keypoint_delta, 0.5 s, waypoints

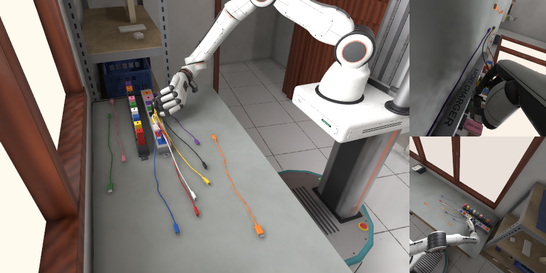R -212 599 965, -88 37 -31, 34 3 -94, 1, tips 23 51 155, 26 82 157, 9 64 89, -14 61 80, -31 60 72. Base. Camera 651, 0 61 80, 100 0 0

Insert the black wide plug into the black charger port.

R500500500502501496499501504t504513494i502487492m500500500r500500500l501500500 B500500500
